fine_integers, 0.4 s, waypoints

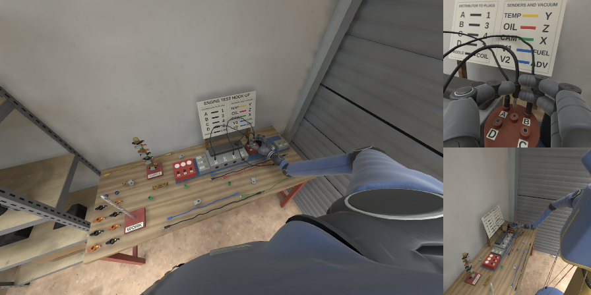R 830 -539 173, 96 27 1, 27 -96 5, 4, tips 0 -15 157, 15 11 159, -15 13 160. Base. Camera 131 -35 1011, 62 -21 -75, -33 -94 0
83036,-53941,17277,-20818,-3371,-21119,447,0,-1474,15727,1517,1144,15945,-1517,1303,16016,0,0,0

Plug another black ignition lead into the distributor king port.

83147,-53952,17192,-20946,-3364,-21147,0,0,-98,14896,1517,-28,15262,-1517,56,15249,0,2,3
